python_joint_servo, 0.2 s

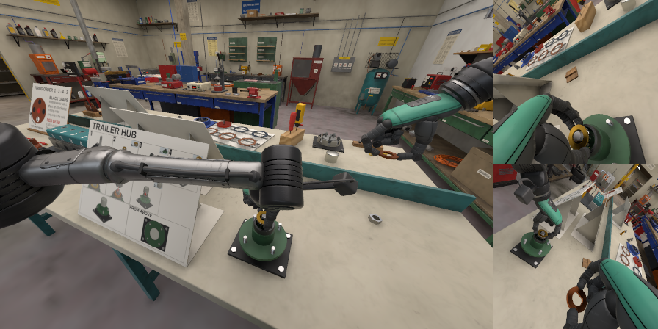R joints 14 100 15 101 130 -82 -42, 416 -362 252, 0 1 -100, 51 86 0, 18, tips 17 23 107, 17 69 108, 6 45 63, -10 43 56, -22 42 51. L joints 106 11 -90 113 61 -93 96, 406 -101 116, 1 1 -100, -100 9 -1, 32, tips 15 -22 125, 24 -68 125, 6 -70 125, -10 -42 56, -22 -42 51. Torso joints 236. Base. Camera 152 -14 428, 83 -13 -54, -14 -99 2
right.servo_j([0.241, 1.741, 0.269, 1.761, 2.274, -1.430, -0.741])
right.gripper.move(0.018)
right.move_thumb(0.017, 0.023, 0.107)
right.move_index(0.017, 0.069, 0.108)
right.move_middle(0.006, 0.045, 0.063)
right.move_ring(-0.010, 0.043, 0.056)
right.move_little(-0.022, 0.042, 0.051)
left.servo_j([1.851, 0.194, -1.571, 1.967, 1.064, -1.625, 1.669])
left.gripper.move(0.032)
left.move_thumb(0.015, -0.022, 0.125)
left.move_index(0.024, -0.068, 0.125)
left.move_middle(0.006, -0.070, 0.125)
left.move_ring(-0.010, -0.042, 0.056)
left.move_little(-0.022, -0.042, 0.051)
torso.move(0.236)
base.move(0.000, 0.000, 0.000)

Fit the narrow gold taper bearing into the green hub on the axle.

right.servo_j([0.240, 1.740, 0.268, 1.762, 2.273, -1.428, -0.742])
right.gripper.move(0.004)
right.move_thumb(0.016, 0.029, 0.105)
right.move_index(0.018, 0.060, 0.105)
right.move_ring(-0.010, 0.044, 0.056)
left.servo_j([1.844, 0.196, -1.593, 1.971, 1.049, -1.610, 1.680])
left.gripper.move(0.017)
left.move_thumb(0.016, -0.037, 0.122)
left.move_index(0.023, -0.061, 0.123)
left.move_middle(0.006, -0.063, 0.123)
left.move_ring(-0.011, -0.043, 0.056)
left.move_little(-0.021, -0.042, 0.050)
